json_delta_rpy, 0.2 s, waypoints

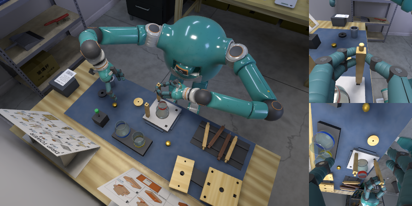R 490 -247 233, -6 25 -97, -97 -23 0, 100, tips 0 -59 145, 12 58 147, -12 58 147. L 374 -79 170, -17 -93 -34, -98 18 0, 11, tips 0 15 145, 12 -13 146, -12 -14 146. Base. Camera 913 129 943, -48 -22 -85, -37 93 -3

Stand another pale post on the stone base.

{"right": {"position": {"x": 0.0, "y": 0.0, "z": -0.1}, "thumb": {"thumb_x": 0.0, "thumb_y": 0.0, "thumb_z": -0.2}, "index": {"index_x": 0.0, "index_y": -0.3, "index_z": -0.3}, "middle": {"middle_x": 0.0, "middle_y": 0.6, "middle_z": -0.3}}, "left": {"position": {"x": 0.1, "y": 1.0, "z": -0.1}, "rotation": {"roll": 0.0, "pitch": 0.0, "yaw": 0.5}, "grip": 0.00, "thumb": {"thumb_x": 0.0, "thumb_y": -28.4, "thumb_z": -16.1}, "index": {"index_x": 0.0, "index_y": 23.0, "index_z": -10.9}, "middle": {"middle_x": 0.0, "middle_y": 23.5, "middle_z": -11.5}}, "base": {"forward": -0.1, "left": 0.2, "turn_left": 0.0}}
